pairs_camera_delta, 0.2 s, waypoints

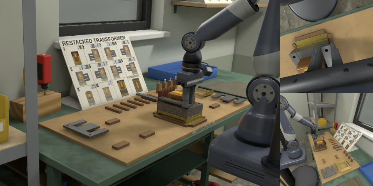R 173 37 1333, -6 96 27, -64 17 -75, 21. Base. Camera 1375, 6 -96 -28

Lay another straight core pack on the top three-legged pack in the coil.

position x=-1 y=+5 z=+7 rotation rx=+0.1 ry=+0.0 rz=+0.1 grip=-21 | base forward=+0 left=+0 turn_left=+0.0
